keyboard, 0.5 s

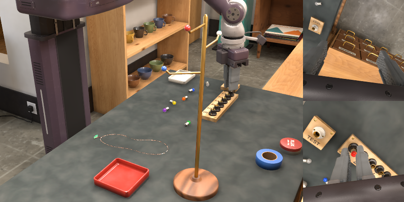R 239 478 1050, 5 100 -1, 38 -3 -92, 15. L 272 324 1263, 0 100 -1, 26 1 97, 94. Camera 526, 0 45 89, 100 1 0

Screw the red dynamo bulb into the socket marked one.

R> k3 q64 j1
